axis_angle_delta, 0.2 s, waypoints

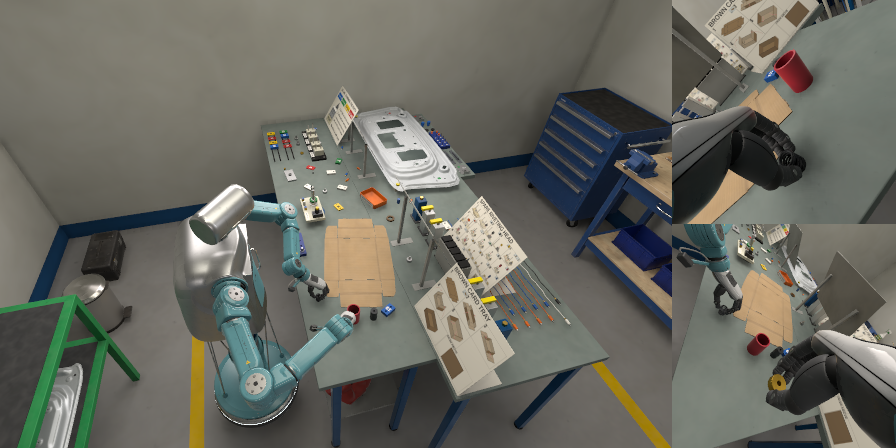R 413 -335 248, -1 0 -100, 62 78 0, 19, tips 15 28 125, 24 63 126, 6 62 126. L 381 0 31, 1 0 -100, -97 25 -1, 20, tips 15 -29 125, 24 -63 126, 7 -65 125. Base. Camera 201 -1016 1466, 18 70 -69, 97 -25 0

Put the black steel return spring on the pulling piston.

right position: 0.0 0.0 0.0; gripper: 0.4; thumb: 0.1 0.6 -0.1; index: -0.1 -0.3 -0.1; middle: 0.0 -0.1 -0.1
left position: 0.0 0.0 0.0; gripper: 0.4; thumb: 0.0 -0.5 -0.1; index: -0.1 0.3 -0.1; middle: 0.0 0.2 -0.1
base: 0.0 0.0 0.0
